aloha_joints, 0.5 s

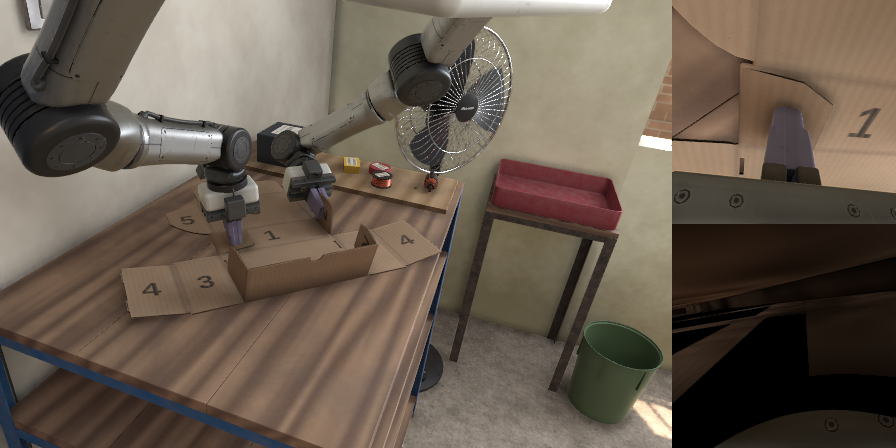R joints 35 12 -69 38 93 -107 37, 339 -134 879, -89 26 -37, -28 -96 0, 2. L joints 35 21 -84 84 43 -68 51, 375 49 860, -3 -8 -100, -28 -96 8, 0. Torso joints 591. Base. Camera -322 477 1329, 63 -62 -47, -67 -74 8
[0.617, 0.360, -1.467, 1.460, 0.747, -1.192, 0.898, 0.00, 0.619, 0.207, -1.201, 0.667, 1.620, -1.875, 0.653, 0.02, 0.591, 0.000, 0.000, 0.000]

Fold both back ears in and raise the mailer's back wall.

[0.642, 0.391, -1.472, 1.519, 0.767, -1.219, 0.915, 0.00, 0.620, 0.208, -1.200, 0.670, 1.622, -1.875, 0.656, 0.00, 0.591, 0.000, 0.000, 0.000]
